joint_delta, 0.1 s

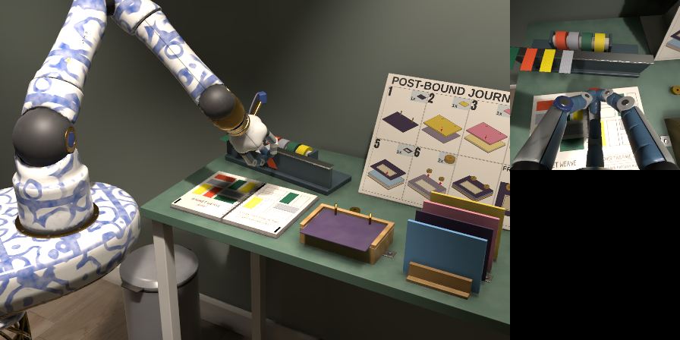R joints -49 47 -62 128 121 54 1, 572 61 111, 63 28 -72, 2 -94 -35, 0, tips 0 -5 147, 5 5 148, -8 5 146. Torso joints 507. Base. Camera -172 -1184 762, 45 78 -43, 86 -50 -1

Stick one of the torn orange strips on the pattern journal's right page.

R586551511456393540508501t500512493i484489488m513492491
